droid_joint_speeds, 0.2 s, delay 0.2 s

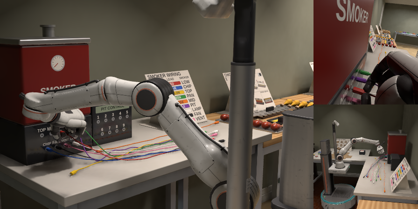R joints -23 37 66 -91 97 105, 804 67 92, 50 -26 -83, -2 -96 28, 0, tips 23 56 154, 26 78 156, 9 64 89, -14 61 80, -31 59 72. Torso joints 350. Base. Camera -614 939 522, 71 -68 -18, -69 -72 0

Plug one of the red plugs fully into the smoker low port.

[0.00, 0.01, -0.02, 0.00, 0.01, -0.01, 1.00, 0.000, 0.000, 0.000, 0.000, 0.000, 0.000, 0.000, 0.000, 0.000, 0.000, 0.000, 0.000, 0.000, 0.000, 0.000, 0.000, 0.000, 0.000, 0.00]
